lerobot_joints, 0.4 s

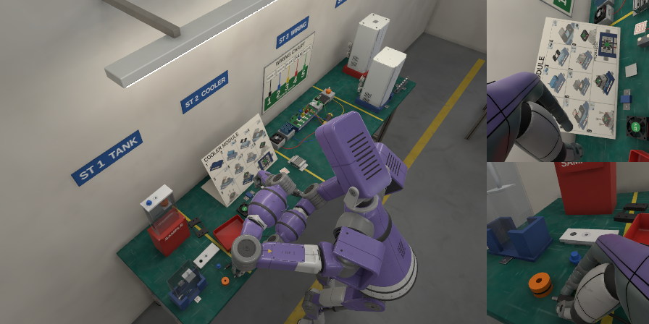R joints 55 1 -82 82 -12 -50 119, 420 247 25, 7 70 -71, 100 -10 0, 1, tips 14 35 124, 16 57 125, 7 45 63, -10 43 56. L joints 115 30 -88 127 51 -77 32, 452 -19 296, 41 24 -88, -50 87 0, 9, tips 16 -29 125, 15 -64 126, 7 -44 74, -10 -41 66. Torso joints 464. Base. Camera 148 712 1454, 28 -56 -78, -90 -45 -1
{"right_j1.pos": 55.5, "right_j2.pos": 0.8, "right_j3.pos": -82.2, "right_j4.pos": 82.0, "right_j5.pos": -12.4, "right_j6.pos": -49.5, "right_j7.pos": 118.7, "right_grip.pos": 1, "right_thumb_x.pos": 14.1, "right_thumb_y.pos": 35.4, "right_thumb_z.pos": 123.8, "right_index_x.pos": 15.9, "right_index_y.pos": 57.1, "right_index_z.pos": 125.1, "right_middle_x.pos": 6.8, "right_middle_y.pos": 45.1, "right_middle_z.pos": 62.9, "right_ring_x.pos": -10.4, "right_ring_y.pos": 43.0, "right_ring_z.pos": 56.0, "left_j1.pos": 114.6, "left_j2.pos": 29.6, "left_j3.pos": -87.6, "left_j4.pos": 126.8, "left_j5.pos": 50.9, "left_j6.pos": -76.6, "left_j7.pos": 32.4, "left_grip.pos": 10, "left_thumb_x.pos": 15.5, "left_thumb_y.pos": -29.4, "left_thumb_z.pos": 124.7, "left_index_x.pos": 15.2, "left_index_y.pos": -63.5, "left_index_z.pos": 125.7, "left_middle_x.pos": 6.6, "left_middle_y.pos": -43.6, "left_middle_z.pos": 73.7, "left_ring_x.pos": -10.0, "left_ring_y.pos": -40.7, "left_ring_z.pos": 66.1, "t1.pos": 463.7, "forward.pos": 0.0, "left.pos": 0.0, "turn_left.pos": 0.0}

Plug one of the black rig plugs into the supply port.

{"right_j1.pos": 56.8, "right_j2.pos": 3.1, "right_j3.pos": -81.3, "right_j4.pos": 89.8, "right_j5.pos": -9.1, "right_j6.pos": -54.8, "right_j7.pos": 116.1, "right_grip.pos": 0, "right_thumb_x.pos": 16.1, "right_thumb_y.pos": 42.5, "right_thumb_z.pos": 121.7, "right_index_x.pos": 16.9, "right_index_y.pos": 51.2, "right_index_z.pos": 123.1, "right_middle_x.pos": 6.7, "right_middle_y.pos": 44.6, "right_middle_z.pos": 63.1, "right_ring_x.pos": -10.3, "right_ring_y.pos": 42.7, "right_ring_z.pos": 56.3, "left_j1.pos": 114.6, "left_j2.pos": 29.6, "left_j3.pos": -87.6, "left_j4.pos": 126.7, "left_j5.pos": 50.8, "left_j6.pos": -76.6, "left_j7.pos": 32.4, "left_grip.pos": 9, "left_thumb_x.pos": 15.2, "left_thumb_y.pos": -28.9, "left_thumb_z.pos": 124.3, "left_index_x.pos": 15.1, "left_index_y.pos": -63.9, "left_index_z.pos": 125.8, "left_middle_x.pos": 6.6, "left_middle_y.pos": -43.6, "left_middle_z.pos": 73.8, "left_ring_x.pos": -10.8, "left_ring_y.pos": -40.4, "left_ring_z.pos": 66.8, "t1.pos": 464.0, "forward.pos": 0.1, "left.pos": -0.2, "turn_left.pos": 0.0}
